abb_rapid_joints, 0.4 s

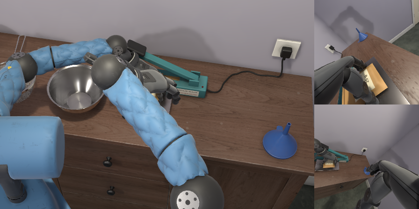R joints 136 5 -84 94 -87 96 -91, 428 60 429, 0 0 -100, 100 0 0, 96, tips 17 -13 122, 29 106 124, 6 107 125, -18 107 121. L joints 64 50 -59 75 89 -57 -31, 614 320 55, -1 -3 -100, -71 71 -1, 83, tips 17 4 125, 28 -97 126, 6 -95 124, -17 -94 121. Torso joints 325. Camera 45 -472 1303, 37 47 -80, 81 -58 3
T_ROB_R: MoveAbsJ [135.9,5.5,-83.7,93.9,-87.2,96.4,-91.3], vmax, fine, tool0;
T_ROB_R: g_MoveTo 96.0;
T_ROB_R: Set_thumb [16.8,-12.7,121.9];
T_ROB_R: Set_index [29.1,105.9,123.5];
T_ROB_R: Set_middle [5.6,107.0,124.6];
T_ROB_R: Set_ring [-18.0,106.8,121.1];
T_ROB_L: MoveAbsJ [64.1,50.5,-58.7,75.4,89.2,-56.8,-31.2], vmax, fine, tool0;
T_ROB_L: g_MoveTo 83.3;
T_ROB_L: Set_thumb [16.6,3.7,124.5];
T_ROB_L: Set_index [28.2,-97.3,125.8];
T_ROB_L: Set_middle [5.6,-94.9,124.2];
T_ROB_L: Set_ring [-16.8,-94.3,120.6];
Set_torso [324.9];

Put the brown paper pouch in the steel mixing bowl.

T_ROB_R: MoveAbsJ [135.9,5.6,-83.7,94.1,-87.2,96.4,-91.2], vmax, fine, tool0;
T_ROB_L: MoveAbsJ [64.8,53.0,-58.7,82.4,87.3,-58.2,-25.0], vmax, fine, tool0;
T_ROB_L: g_MoveTo 65.6;
T_ROB_L: Set_thumb [16.6,-3.2,126.0];
T_ROB_L: Set_index [28.1,-93.1,125.8];
T_ROB_L: Set_middle [5.6,-92.6,124.9];
T_ROB_L: Set_ring [-16.8,-91.1,121.6];
